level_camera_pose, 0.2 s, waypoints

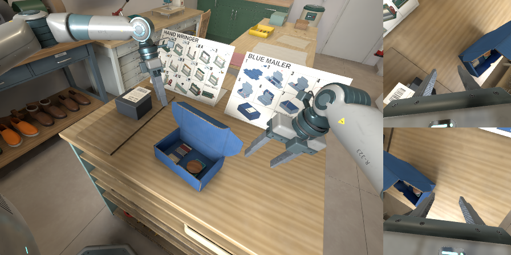R 241 443 344, -24 95 19, 94 28 -20, 78. L -92 441 618, 24 95 -21, 35 -29 -89, 68. Base. Camera 576, 4 69 72, 100 -6 0
R560611336476595519594528480078 L477610405524595479535471411068 B500500500

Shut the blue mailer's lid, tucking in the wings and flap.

R561611337477595520594527480078 L480611406524595480536473411068
